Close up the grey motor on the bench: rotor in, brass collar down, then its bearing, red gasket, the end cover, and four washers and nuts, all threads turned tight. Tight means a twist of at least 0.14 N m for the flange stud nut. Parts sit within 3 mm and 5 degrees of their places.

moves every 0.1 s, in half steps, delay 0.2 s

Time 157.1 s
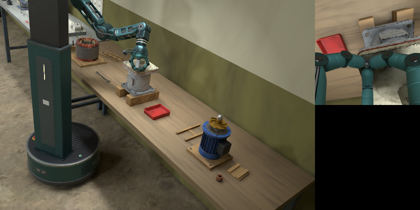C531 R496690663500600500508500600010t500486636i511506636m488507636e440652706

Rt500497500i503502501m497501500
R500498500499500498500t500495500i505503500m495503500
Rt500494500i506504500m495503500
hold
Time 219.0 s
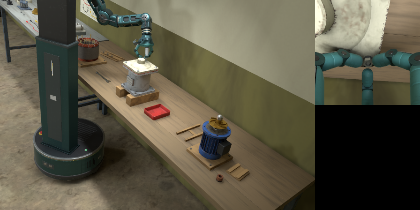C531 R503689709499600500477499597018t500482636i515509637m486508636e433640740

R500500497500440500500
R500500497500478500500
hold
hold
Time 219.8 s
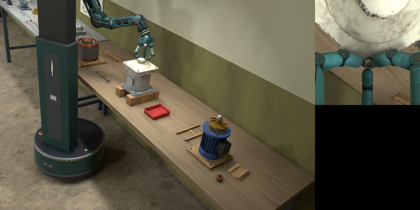C531 R503689709499600499412500548019t500482636i516509637m485508636e426644737

hold
R500500500500502500500t500503501i497498500m502499500
R498500501500512500500t500505501i499500500m504498500
R498500501500546500500t500505500
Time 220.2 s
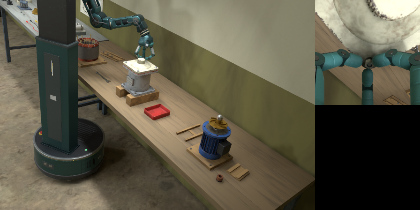C531 R503689709500600499410500543018t500482636i515509637m485508636e425644737

R500502503500582500500t500505500m504497500
R501500502500598500500t500500499m504497500
R501500502500602500500m504497500
R500502500500604500500t500499499m505497499
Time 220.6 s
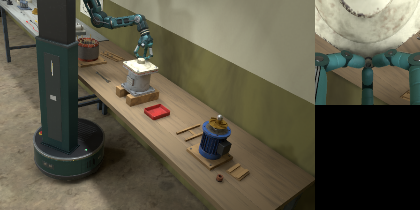C531 R502689709499600500429500570012t500487637i515508637m489506637e427644739

R500500500497604500500t500506497i493496496m505497496
R499500498497602500500t500511494i487493491m510494491
R500500500500602500500t500515490i483490486m515491485
R498500501500602500500i485491488
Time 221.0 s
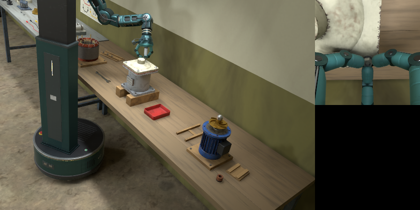C531 R503689709500600500498500600010t500486636i514508637m492505637e438637740

R500500503500602500500t500513491
R500500503500600500500m514491486
R502500503500594500500
R501500504500560500500
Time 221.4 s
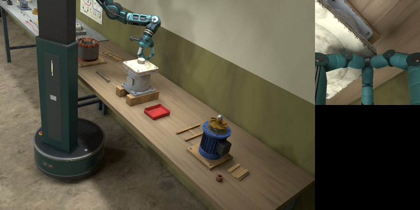C531 R503689709500600499567501574007t500487636i513507636m493504636e450626736

R502500506502524499500
R502500506502504499500
hold
Rt500510493i488492491m512492489
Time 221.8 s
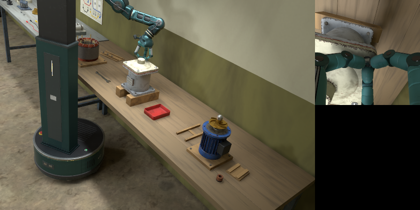C531 R503689708499600499593501537008t500487636i513507636m493504636e458615731

R502500506502496499500t500504498i495497497m505497496
R503500508502490499500t500499500i501500500m499500500
R502498509500458497500t500499500
R500498507500420497500t500498500i502501500m499501500
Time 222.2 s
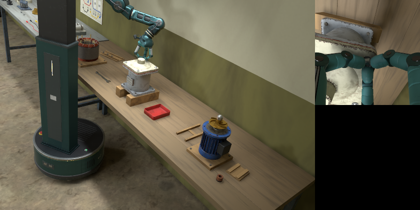C531 R502689708499600499593501536008t500487636i513507636m493504636e458615731

R499500506500400500500t500499499i503502500m498501499
R499502506500394500500t500498499m498501499
R500502503500392500500i501500500
R500500500500392500500t500499499i499499500
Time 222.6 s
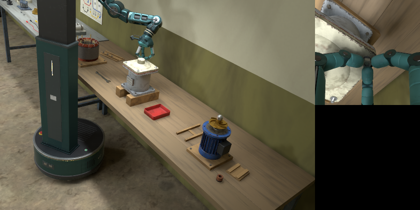C531 R502689709499600500566501575013t500484637i514508636m490506637e450626736

R502500499500394500500
R499500498499394498500m499501500
R499500498499394498500t500501500m496502500
R498500501500398500500t500501501i501500501
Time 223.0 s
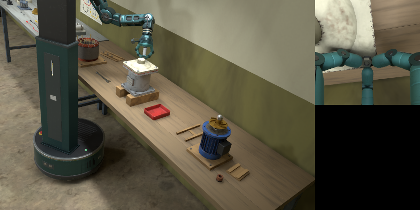C531 R503689710499600500492500600015t500482636i515508636m489506636e437638740

R499498498500432500500
R500498497499472498500
hold
hold
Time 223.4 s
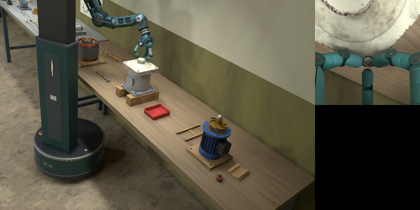C531 R502689710499600499431500572018t500483636i515509637m485508636e428643739

R500502500501504502500t500502500m501499500
R498502501501512502500t500505500m504498501
R498502501502548499500t500505500
R500500500500584500500t500505500m504498500
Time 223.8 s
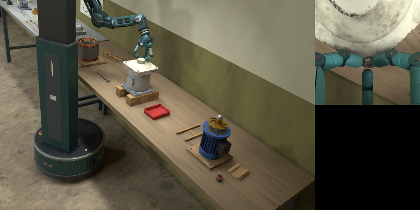C531 R503689709500600499429500571018t500483637i515509637m485509636e427644739

R500500500500602500500t500499500m505497500
R500502503500604500500t500499499m505497499
R497502502498606501500m505497500
R498500501498606501500t500503498i497498498m502499498
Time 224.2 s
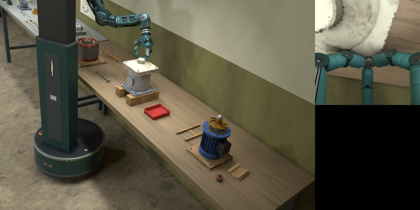C531 R503689709500600500475500597012t500487637i515509637m490506637e434640740

R500500500500604500500t500509495i491495494m508495493
R498500501500604500500t500514491i485491489m513492487
R500500503500602500500t500514490i486492489m515491486
R501500502500596500500t500514490
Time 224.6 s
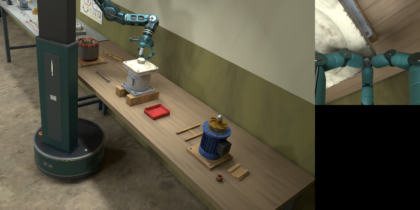C531 R503689709500600500551500586009t500485637i513507635m492505636e447629737

R500500503500562500500
R501498504500524500500m514492488
hold
hold
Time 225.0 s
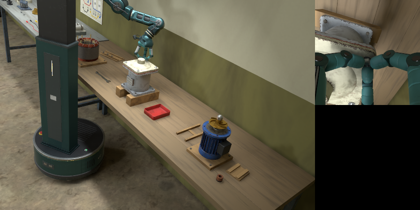C531 R503690709499600499592501538008t500486637i512507635m493504636e457616732

Rt500511492i489493492m511493490
R502498506502488499500t500504497i496497497m505497496
R500498507502454499500t500499500i501500500m499500500
R498498507500418497500t500499500
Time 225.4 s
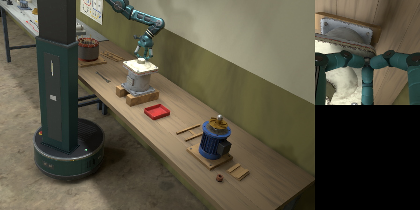C531 R503690709499600499593501536008t500486637i512507635m493504636e458615731

R498498507499398498500t500499500i502501500m499501500
R499500506500392500500t500498499i503501500m499501499
R500500503500392500500t500498499i502501500m499501499
R500500500499392498500i500500499
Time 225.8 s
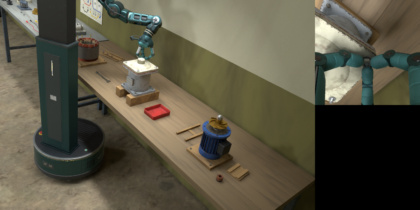C531 R503689709500600500571500570011t500484637i512507635m491505637e449627736

R499500498499394498500i499499500
R499500498500394500500
R499500498500394500500t500501500i500500501m496502500
R499498498499400498500
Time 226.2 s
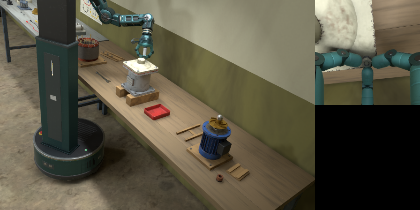C531 R503689710499600500490499600015t500481637i514508634m489506636e437638740

R500498497499434498500i501500501
R500500497499476498500
hold
hold
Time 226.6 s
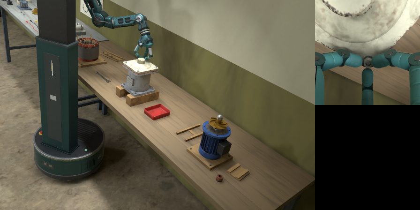C531 R502689710499600500430500571017t500482636i514508636m486508636e428643739

R501500502501460502500
R500500503501430502500
R500500500499450498500
hold
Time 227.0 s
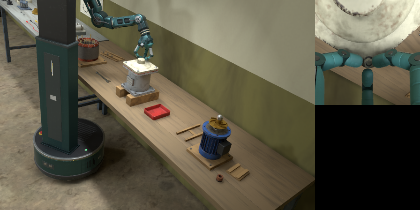C531 R503689710499600500421499562018t500482636i515509636m486508636e427644738

hold
Ri499499500
hold
hold
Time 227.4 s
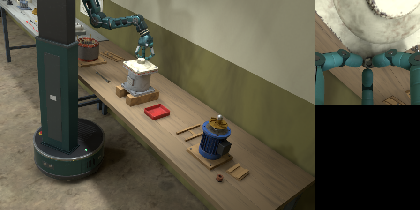C531 R502689710500600499410500543018t500482636i515509636m486508636e425645737

R500500500500502500500t500505500i500500501m504498501
R500502500500510500500i501500500
R500502500501546502500t500505500m504498500
R501500502501584502500t500505500m505497500
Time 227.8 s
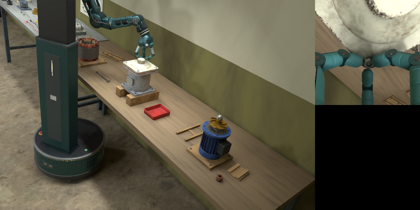C531 R502689709500600499410500543017t500483637i515509637m486508636e425645737

R501500502500602500500t500499500m505497500
R498500501499604498500t500499499
R497502500497604500500t500501499
R497500500498604501500t500508496i493496496m506497495
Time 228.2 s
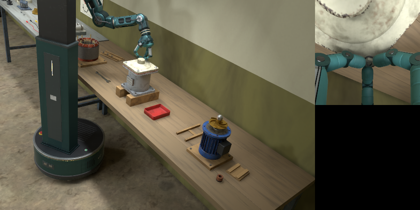C531 R503689710500600500444500583011t500487637i516509637m492505637e430642739

R498500501500604500500t500513492i487493491m512493489
R498502501500604500500t500516489i484491487m516491484
R498500504500604500500i486492489
R498500504500604500500i486492490m515491486
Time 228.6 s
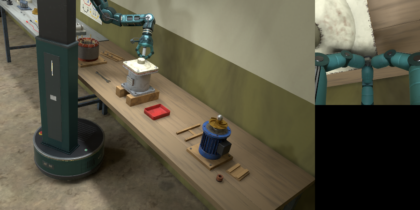C531 R503689709500600500518500598008t500487637i513508635m493504637e441635739

R499500506500604500500i487492490
R499500506502596499500
R500500507502560499500
hold
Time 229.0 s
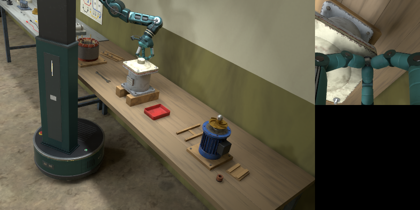C531 R503689708500600499582501557008t500487637i513508634m493504636e454621734

R502500509502504499500
R502500509502500499500
hold
hold
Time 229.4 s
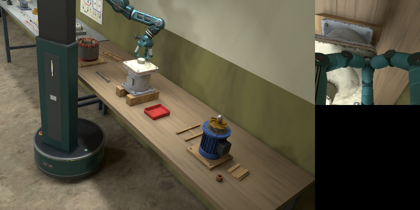C531 R503689708499600499595501532008t500487637i513508634m493504636e458614731

R502500509502496499500t500511492i490493493m511493490
R503500510502488499500t500504498i496498498m504497497
R501500512502452499500t500499500i501500500m499500500
R500500510502414499500t500499500
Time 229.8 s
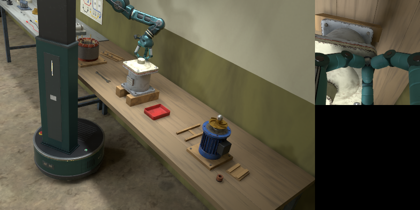C531 R503689708499600499595501533008t500487637i513508634m493504636e458614731

R500500510502396499500t500498499i502501500m499501499
R500500507502392499500t500498499i503502500m499501499
R501500504500390500500t500498499m498501499
R500500503500390500500t500499499i501500500
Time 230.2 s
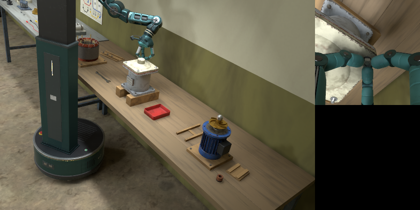C531 R503689709500600499566501575012t500484638i514508634m491505637e450626736

R500500500500392500500i498499500
R500500500500396500500i497498500
R500500500500396500500i498499501m496502500
R500500500499402498500t500501500i500500501
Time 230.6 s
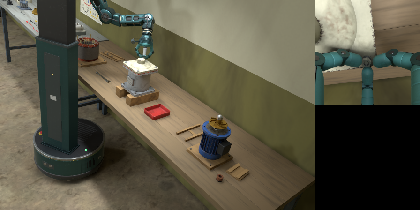C531 R503689710499600500491500600016t500482637i515509635m489506636e437638740

R499500498500438497500
R500500497
R500500497500496500500
hold
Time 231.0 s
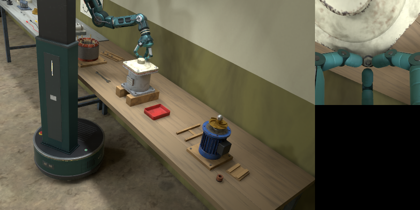C531 R502689710500600499432500574017t500482637i515508636m486508636e428643739

hold
R500502500500504500500t500503500i501500501m502499500
R500502500500512500500t500506500m504498500
R501502502500546500500
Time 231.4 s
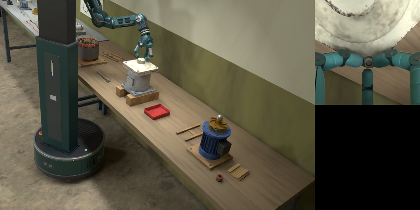C531 R503689709500600499431500572018t500483637i515509636m485508636e428644739

R501500502500584500500t500502499m504498500
R498502501500602500500t500499499m504498500
R498502501500606500500m504498500
R498500501500606500500m504498500
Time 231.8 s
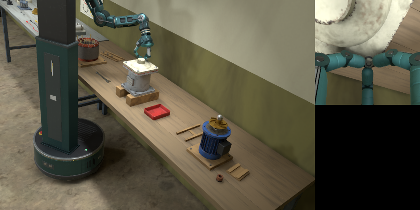C531 R503689709500600500459500591013t500487637i515509637m489506636e432641740

R498498501500604500500t500503498i497498498m502499498
R498498501498604501500t500508495i491495494m508495493
R498500501500606500500t500513491i485491489m513492487
R500500503500606500500t500514490i486492489m515491486
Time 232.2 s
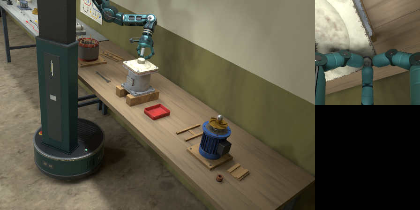C531 R503690709500600500536500593012t500484637i515509636m492505637e444632738

R501500504500598500500m514492488
R499498506500562500500i487492490
hold
Rm513492488
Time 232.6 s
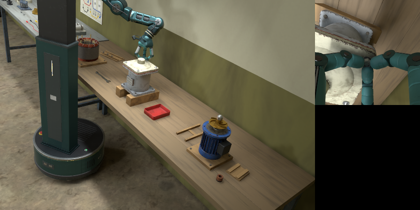C531 R503690709500600499591501542008t500486636i512507634m493504635e457617732

hold
Rt500510493i490494493m510494491
R500498507502496499500t500504498i496498498m504498497
R500498507502488499500t500499500i501500500m499500500
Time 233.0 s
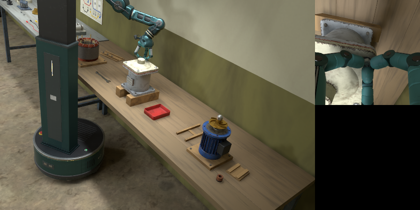C531 R503690709499600499595501533008t500486636i512507635m493504635e458614731

R499498508502452499500t500499500i501501500
R499498508502414499500t500498499i502501499m499501499
R500500507500396500500t500498499i503502500m499501499
R501500504500392500500i501501500
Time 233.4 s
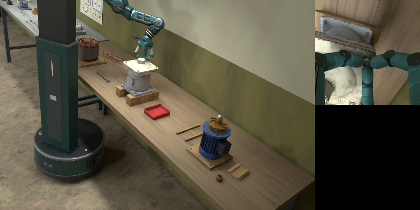C531 R503689709499600500589501546011t500484637i513507635m491505636e456618733

R500500500500392500500i499500500
R500500500499392498500
R500500500499394498500
R500500500500394500500t500501500i500500501m497502501
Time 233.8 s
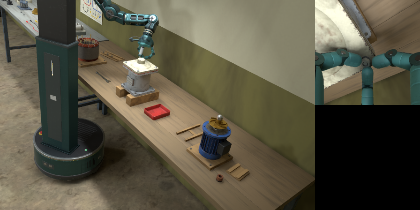C531 R503689710499600500531500595015t500481637i514508635m490506635e444632739

R499500498500394500500m495503501
R499500498500402500500t500501500
R499500498499440498500i500500501
R500500497
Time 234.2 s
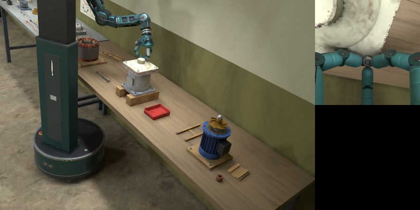C531 R503689710499600500453500588016t500482637i514508635m488507636e431642740

hold
R502502499500500500500
hold
Rt500503500m502499500
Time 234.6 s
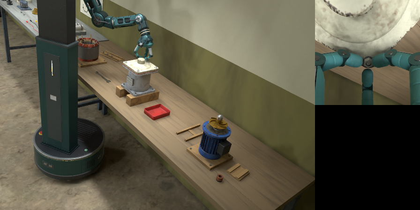C531 R503689709500600499431501573018t500483636i515508636m485509636e428644739

R501500502500502500500t500505500m504497500
R501502502501512502500t500505500
R500502500501548502500t500505500m504497500
R500502500500584500500t500499500m504497500
